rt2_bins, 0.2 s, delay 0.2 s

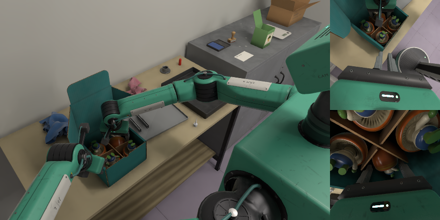R 676 112 69, 17 -14 -98, 71 71 2, 78. L 515 285 215, 27 -46 -85, -86 -51 0, 14. Base. Camera 31 467 906, 52 -52 -68, -68 -74 4

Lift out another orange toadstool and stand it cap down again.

0 128 128 126 128 128 128 73 128 128 128 128 128 128 222 128 128 128
